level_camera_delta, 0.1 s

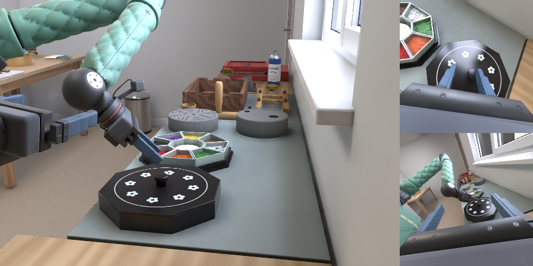R -207 145 560, 31 7 95, 94 12 -31, 110. L -101 326 871, 67 73 13, 19 0 -98, 46. Camera 437, 0 30 95, 100 0 0

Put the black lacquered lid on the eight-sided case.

R500500500500500500500 L503503479499510500500
